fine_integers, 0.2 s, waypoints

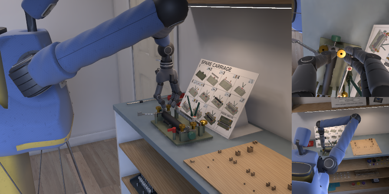R 632 -7 94, 1 1 -100, 93 36 1, 21, tips 0 -22 176, 15 21 178, -15 21 178. Base. Camera 323 -1454 597, 13 94 -30, 99 -15 -5
63186,-750,9364,17726,25937,140,2066,0,-2235,17612,1517,2091,17817,-1517,2069,17830,0,0,0

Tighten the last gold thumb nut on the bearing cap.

63182,-762,9408,16957,26452,143,2310,0,-2275,17611,1517,2202,17815,-1517,2185,17820,-1,-2,1
